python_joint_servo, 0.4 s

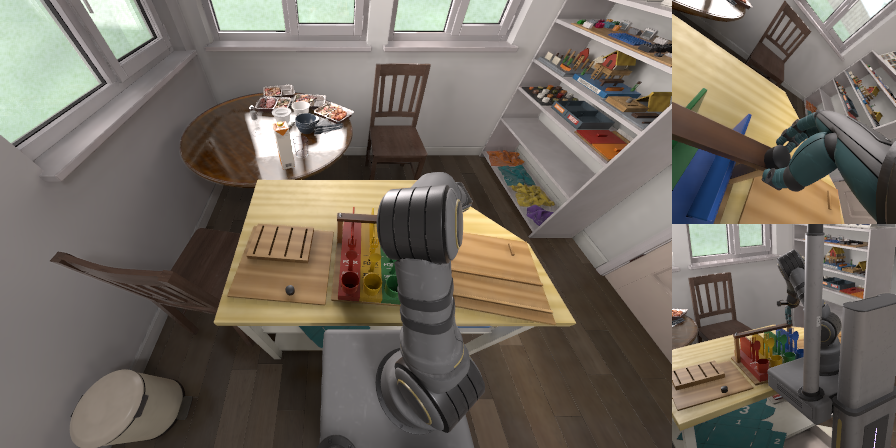R joints -35 30 -60 116 -115 -21 135, 500 -141 169, -1 1 -100, 91 -42 -1, 33, tips 12 16 104, 18 62 105, 3 62 105. Torso joints 585. Base. Head 0 52. Camera 15 160 751, 62 0 -78, 0 -100 0
arm.servo_j([-0.603, 0.521, -1.046, 2.030, -2.015, -0.359, 2.361])
arm.gripper.move(0.033)
arm.move_thumb(0.012, 0.016, 0.104)
arm.move_index(0.018, 0.062, 0.105)
arm.move_middle(0.003, 0.062, 0.105)
torso.move(0.585)
base.move(0.000, 0.000, 0.000)
head.move(0.002, 0.899)

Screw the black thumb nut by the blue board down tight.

arm.servo_j([-0.047, 0.550, -0.690, 1.794, -1.920, -0.946, 1.349])
arm.gripper.move(0.035)
arm.move_thumb(0.012, 0.015, 0.104)
arm.move_middle(0.003, 0.063, 0.105)
